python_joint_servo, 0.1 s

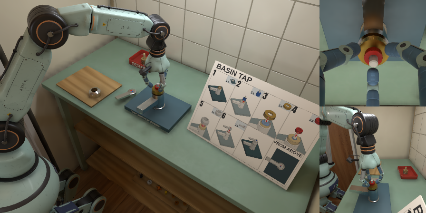R joints 28 21 77 5 71 -90, 477 -245 142, 0 -1 -100, 49 87 -1, 38, tips 0 -27 147, 23 13 146, -23 14 146. Torso joints 143. Base. Camera -186 -751 823, 58 43 -69, 60 -80 0
arm.servo_j([0.488, 0.367, 1.349, 0.093, 1.240, -1.567])
arm.gripper.move(0.038)
arm.move_thumb(0.000, -0.027, 0.147)
arm.move_index(0.023, 0.013, 0.146)
arm.move_middle(-0.023, 0.014, 0.146)
torso.move(0.143)
base.move(0.000, 0.000, 0.000)

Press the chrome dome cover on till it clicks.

arm.servo_j([0.491, 0.357, 1.311, 0.092, 1.288, -1.566])
arm.gripper.move(0.041)
arm.move_thumb(0.000, -0.029, 0.147)
arm.move_index(0.024, 0.014, 0.146)
arm.move_middle(-0.025, 0.015, 0.146)
